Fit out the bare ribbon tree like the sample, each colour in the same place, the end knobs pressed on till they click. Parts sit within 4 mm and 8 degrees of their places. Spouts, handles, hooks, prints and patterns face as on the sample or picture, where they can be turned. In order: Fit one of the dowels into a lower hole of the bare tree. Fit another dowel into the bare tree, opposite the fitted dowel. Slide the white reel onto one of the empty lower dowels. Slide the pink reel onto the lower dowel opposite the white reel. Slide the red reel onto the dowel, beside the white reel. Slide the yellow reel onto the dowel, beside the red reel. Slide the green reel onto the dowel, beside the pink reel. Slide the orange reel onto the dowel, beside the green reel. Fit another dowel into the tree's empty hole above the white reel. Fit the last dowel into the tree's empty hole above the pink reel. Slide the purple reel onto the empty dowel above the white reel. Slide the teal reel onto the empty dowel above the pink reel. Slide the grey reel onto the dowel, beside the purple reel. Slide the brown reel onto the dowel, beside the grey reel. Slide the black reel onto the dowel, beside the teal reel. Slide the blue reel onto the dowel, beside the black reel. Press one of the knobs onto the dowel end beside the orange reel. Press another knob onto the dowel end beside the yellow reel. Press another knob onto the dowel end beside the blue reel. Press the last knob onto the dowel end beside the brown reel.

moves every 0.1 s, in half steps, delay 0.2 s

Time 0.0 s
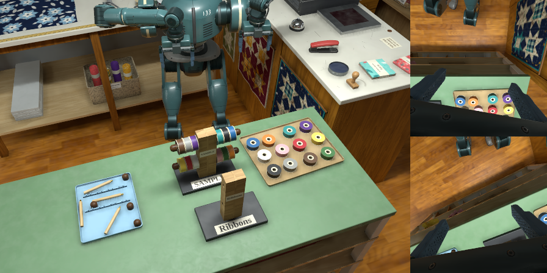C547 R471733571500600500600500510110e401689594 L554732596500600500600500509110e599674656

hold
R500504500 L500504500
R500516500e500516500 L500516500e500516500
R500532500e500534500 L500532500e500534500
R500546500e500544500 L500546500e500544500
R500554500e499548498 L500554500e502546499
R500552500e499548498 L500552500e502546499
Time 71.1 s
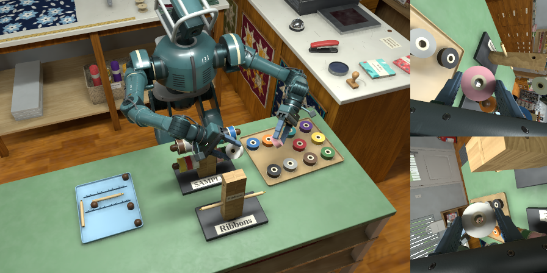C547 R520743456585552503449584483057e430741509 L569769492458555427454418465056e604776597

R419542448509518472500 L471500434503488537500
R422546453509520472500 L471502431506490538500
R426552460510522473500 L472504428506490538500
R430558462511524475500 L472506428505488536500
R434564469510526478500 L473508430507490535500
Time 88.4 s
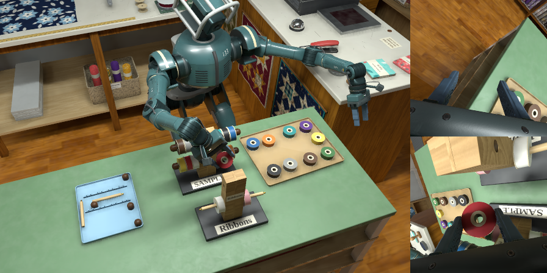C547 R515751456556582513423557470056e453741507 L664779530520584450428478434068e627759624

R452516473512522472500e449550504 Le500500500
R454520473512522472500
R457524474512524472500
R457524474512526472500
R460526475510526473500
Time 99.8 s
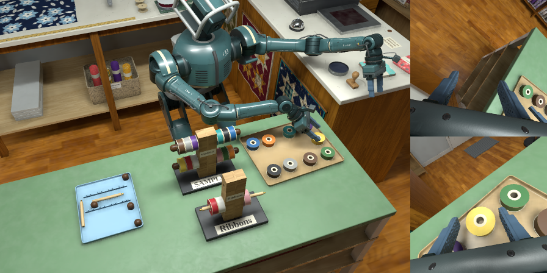C547 R622794527575564484480500402069e507763533 L681760554519586453428480434068e628749631

R502520499
R500512500
R500506500
hold
hold
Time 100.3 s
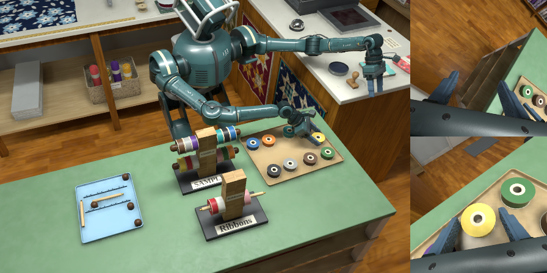C547 R623800527575564484480500402069e507766533 L681760554519586453428480434068e628749631

R501500502500500500480
hold
hold
hold
hold
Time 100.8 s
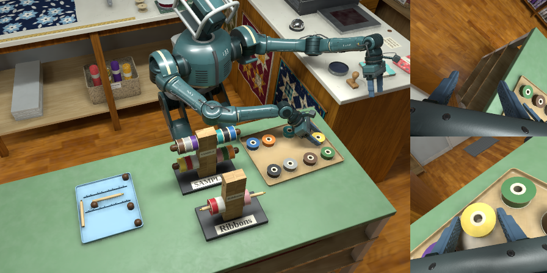C547 R623800527575564484480500402058e507766534 L681760554519586453428480434068e628749631

R498496501
R498490501
R496474500
R491460501502500499500 L497498502502502499500
R476448507507504496500 L488492503505502497500
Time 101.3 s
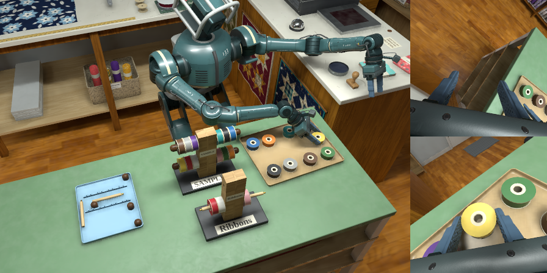C547 R623798527575564484480500402057e507765533 L681761554519586453428480434068e628749631

R456440512510506494500 L478490501509500495500
R432438519515508494500 L470496488511500491500
R417442520518510492500 L468508472511502487500
R407448524522512490500 L473524453507504484500
R400452523523512489500 L482532446502502483500
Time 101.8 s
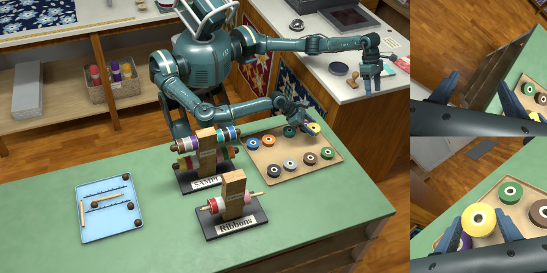C547 R612783530577562486475509404057e495762522 L676759553523588459426488434068e628749630

R397458523524512490500 L489528453497502488500
R396464521524512490500 L494520469498502492500
R404470519523512491500 L498510485
R417478516521510492500
R440486512516506495500
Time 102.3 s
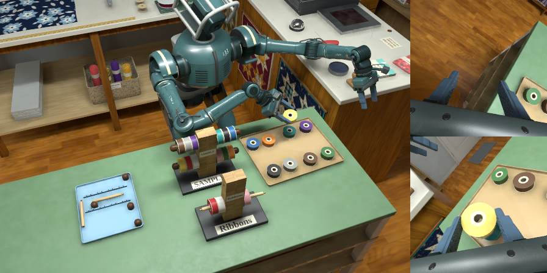C547 R587772536581557489467530410057e478766513 L672765543532586459424497435068e628752627

R460492507510504497500
R481496504
hold
hold
hold
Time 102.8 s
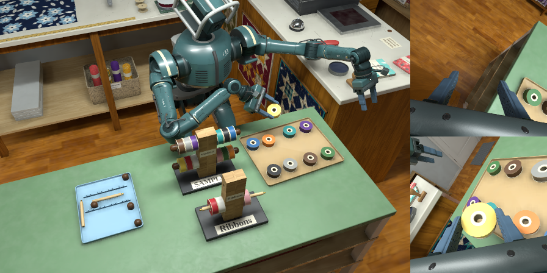C547 R573769538583554491464541416057e467769511 L672766542532586459424498435068e628752626

hold
B500499499
B500495494
B499488485
B498479475
B497473468
B496470464
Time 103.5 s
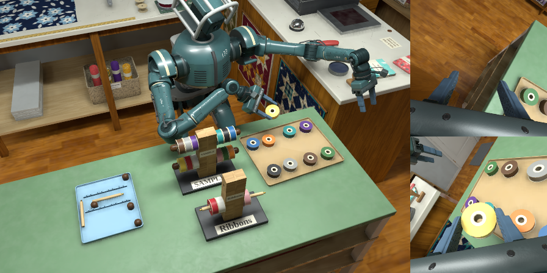C547 R568769535583555488461541418057e459769510 L667766536531586458422497438068e624752619

B496471465
R500500500 B497475469
B498482477
B499490487
hold
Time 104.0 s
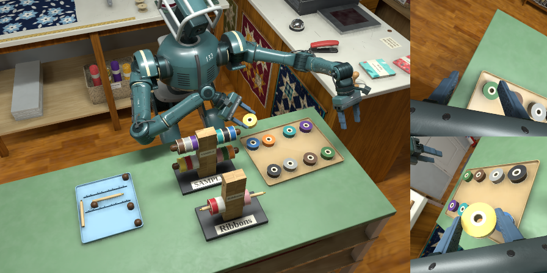C547 R544769522581554479452541422057e436769510 L643766512526586455415498447068e611752602

hold
hold
hold
hold
hold
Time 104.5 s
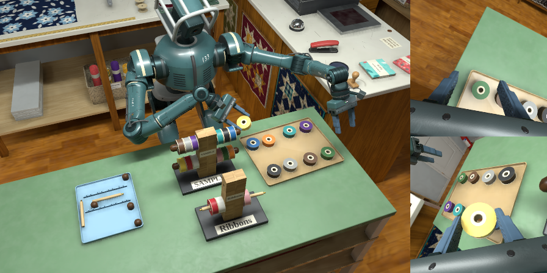C547 R540769520581554477450541424057e431769510 L638766508525586454414498449068e608752598

L497510502499500498500
L492522502496502498500
R498500497502502499500 L482548501493502495500
R494498494505504497500 L472572500492502493500
R492496491506504494500 L465586500491504492500
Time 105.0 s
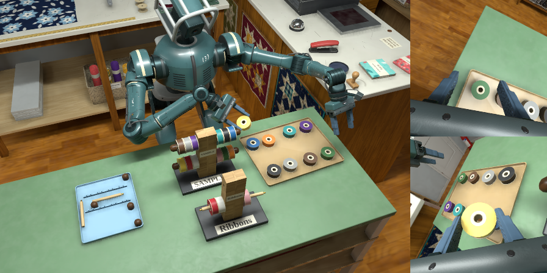C547 R540769520581554477450541424057e431769510 L637769508526584453414498449068e609753600

R491496489508506493500 L462586499488504491500
R493496488508506493500 L468568500491504492500
R495496491507504496500 L479544500493504495500
R497498495505502497500 L491520501
hold
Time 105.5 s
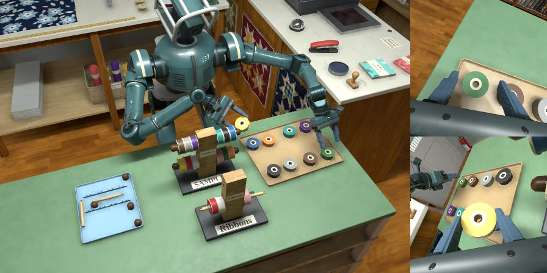C547 R538768518582552477449549429057e428771511 L628789508530577444412500452068e611762612

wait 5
R501500502
hold
hold
hold
L502506499
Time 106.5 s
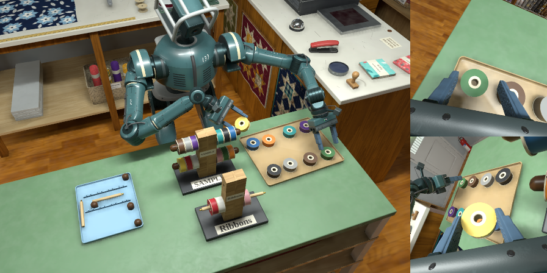C547 R538768518583551477449550430057e428772511 L627791508530577443412500453068e611763613

L505514497
L507526496
L507532496
L505534497499500498500
L503532498
L502522499
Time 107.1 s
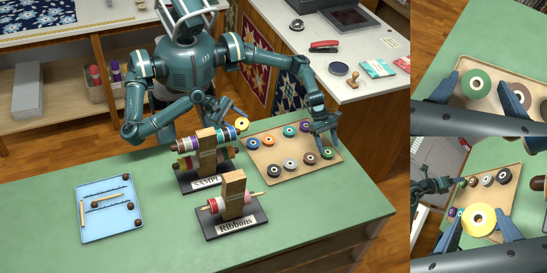C547 R538768518583551477449550430057e428772511 L629796507530577443412500453068e610764613

L500512500
L500506500
hold
hold
L500500500502500499480
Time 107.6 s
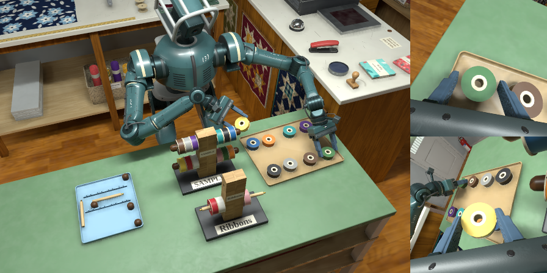C547 R538768518583551477449550430057e428772511 L629801507530576443412500453068e610765613

hold
L500500500500500500500
hold
hold
L500494500
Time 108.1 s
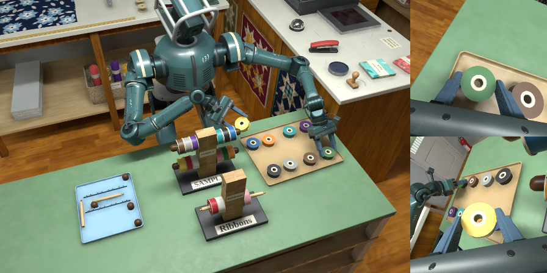C547 R538768518583551477449550430057e428772511 L629801507531576443412500453056e610765613

L500488500
R498496501 L498472501
R496490500501502502500 L495458503498500504500
R484470500506504503500 L487446510494498510500
R474448499511506503500 L479440515490496515500
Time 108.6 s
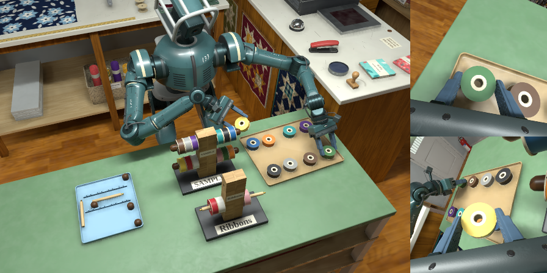C547 R537767518583552477449550430057e428771511 L629797507530576443412500453056e610764613

R458426492516510504500 L469440518485496522500
R450414485520512507500 L461446516482496529500
R446412476522514506500 L457454509481496532500
R443416466523514503500 L453458502482496533500
R442424453524514502500 L450466494485496534500
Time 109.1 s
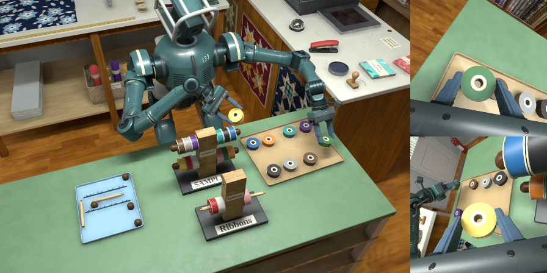C547 R529752516579557477443556440057e426762509 L622783511520574436415481451056e611761619

R441432442526514501500 L448470486485498534500
R442442432527516498500 L444474479485498534500
R443452422525516495500 L443478473486498536500
R445464417524516493500 L441482467488498535500e498508480
R446474411524516493500 L443486461488500535500e498508476
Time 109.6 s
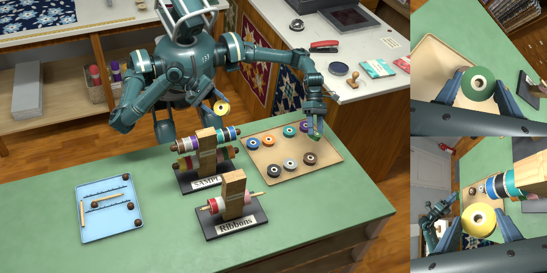C547 R512731501576563482435568465057e418751508 L607773508498566425430446454056e611761620

R449486405524516490500 L440488456488500535500
R453496403523518489500 L440492452491500536500
R455508403521518488500 L437496447493500536500
R456518405520520486500 L436496445493502536500
R460530408521520485500 L436500442492502535500
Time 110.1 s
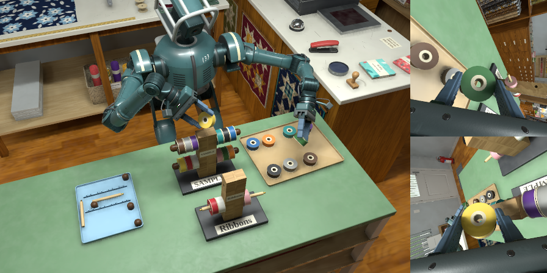C547 R498727476578560484438578491057e413751509 L591770496479555419452422460056e610765610

R462538411520522483500 L436502438493502536500
R467548415518522483500 L435506436493502536500
R468556421518524483500 L437506435495504535500
R473564430518524483500 L436506433497504534500
R475572438515526482500 L435506432497504534500
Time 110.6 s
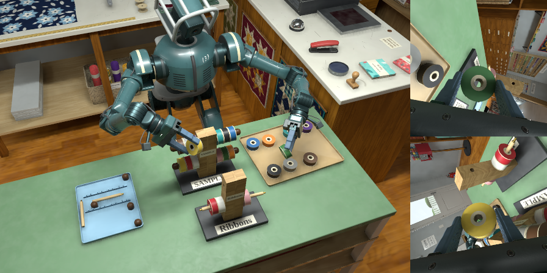C547 R489735455583552480450585515057e410756510 L575771481463541417477409465056e605772598

R479578448515528482500 L438508434499504533500
R481582460515528482500 L444508440498504529500
R484584472514526485500 L459506454499504522500
R488580484511524487500 L474504471499502514500
R493560492507518489500 L490502487
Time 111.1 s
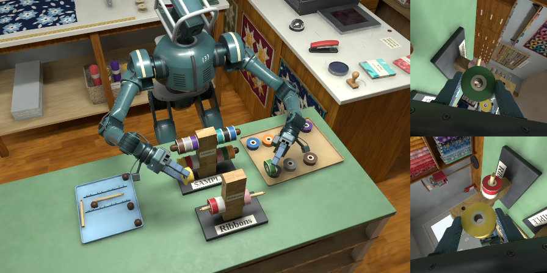C547 R482757438584542466473588540057e404773515 L557773462448525418507406468056e591780579

R496540498505512493500 L496500498
R499518498503506498500
hold
hold
L500500500
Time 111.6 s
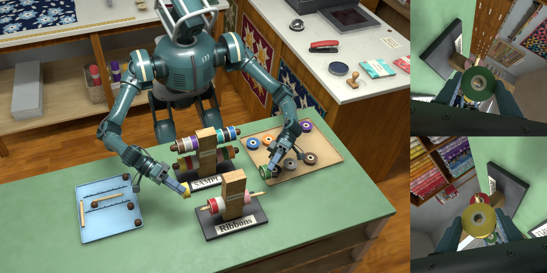C547 R481769437582538457484587547057e400779518 L555773460447522418511406468056e590781577

R502502499 L501500497
R505506493 L502504492
R508510482 L503508482
R515518466 L506514466500502500500
R520528451498502501500 L510520453
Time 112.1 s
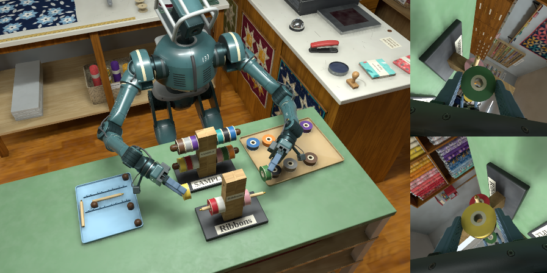C547 R481770435582539458484587547057e401779518 L556774459447522418510406468056e589781576

R526532445 L510524446501500497500
R525530448499502503500 L507522448
R522522462 L500516461
R520514479 L494510474
R521506492 L485504483
